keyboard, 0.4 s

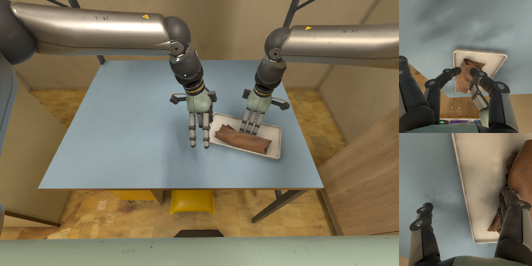R 206 549 451, 1 100 5, -38 5 -93, 126, tips 0 -75 145, 23 74 146, 0 74 147, -23 74 146. L 32 494 388, 30 95 -8, 28 0 96, 15, tips 0 17 145, 23 -102 130, 0 -16 147, -23 -103 129. Base. Camera 576, 0 82 57, 100 0 0

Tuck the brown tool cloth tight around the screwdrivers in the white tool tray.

R> f2 s1
